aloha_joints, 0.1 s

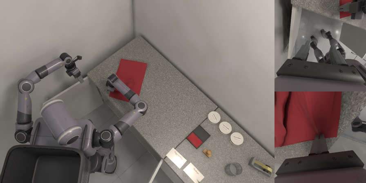R joints 77 44 -81 94 85 -83 -29, 483 -205 887, 4 15 -99, -98 21 0, 3. L joints 124 1 -126 61 -27 82 3, 475 6 1076, -19 -19 -96, -62 -74 27, 62. Torso joints 363. Camera -214 -472 2509, 39 4 -92, 6 -100 -1
[2.172, 0.013, -2.194, 1.057, -0.476, 1.439, 0.050, 0.66, 1.337, 0.764, -1.409, 1.637, 1.478, -1.440, -0.507, 0.03, 0.363]

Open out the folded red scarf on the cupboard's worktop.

[2.169, 0.010, -2.194, 1.050, -0.475, 1.443, 0.049, 0.66, 1.324, 0.764, -1.414, 1.632, 1.479, -1.429, -0.511, 0.00, 0.362]
